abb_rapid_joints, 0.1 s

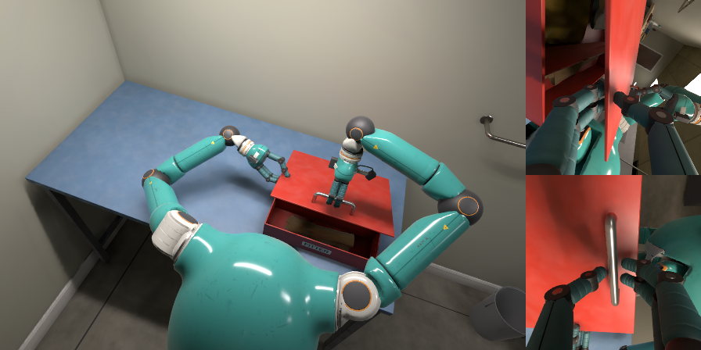R joints 132 66 -77 108 -44 102 76, 350 -124 248, -30 -1 -95, -95 -1 30, 18, tips 0 -18 146, 12 18 147, -12 16 146. L joints 58 55 -21 109 -51 65 -31, 427 47 177, -20 -95 -23, 36 -29 89, 1, tips 0 8 144, 12 -10 147, -12 -11 147. Torso joints 418. Base. Camera -247 -54 1053, 59 15 -79, 34 -94 7
T_ROB_R: MoveAbsJ [132.0,65.7,-76.7,108.4,-44.4,101.7,75.9], vmax, fine, tool0;
T_ROB_R: g_MoveTo 18.0;
T_ROB_R: Set_thumb [0.0,-17.7,145.7];
T_ROB_R: Set_index [11.5,18.4,146.6];
T_ROB_R: Set_middle [-11.5,16.4,146.5];
T_ROB_L: MoveAbsJ [58.3,54.8,-20.6,108.8,-51.2,65.3,-30.6], vmax, fine, tool0;
T_ROB_L: g_MoveTo 1.0;
T_ROB_L: Set_thumb [0.0,7.5,144.5];
T_ROB_L: Set_index [11.5,-10.2,146.9];
T_ROB_L: Set_middle [-11.5,-10.9,147.0];
Set_torso [417.5];
Set_base [0.0,0.0,0.0];

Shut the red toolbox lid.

T_ROB_R: MoveAbsJ [132.0,65.6,-76.7,108.2,-44.5,101.8,75.8], vmax, fine, tool0;
T_ROB_R: g_MoveTo 9.0;
T_ROB_R: Set_thumb [0.0,-12.7,145.7];
T_ROB_R: Set_index [11.5,13.5,146.6];
T_ROB_R: Set_middle [-11.5,11.4,146.5];
T_ROB_L: MoveAbsJ [58.7,54.7,-20.5,108.1,-51.1,65.3,-30.6], vmax, fine, tool0;
T_ROB_L: g_MoveTo 0.0;
T_ROB_L: Set_thumb [0.0,1.2,141.9];
T_ROB_L: Set_index [11.5,3.1,140.5];
T_ROB_L: Set_middle [-11.5,4.0,140.0];
Set_base [0.0,0.1,0.0];
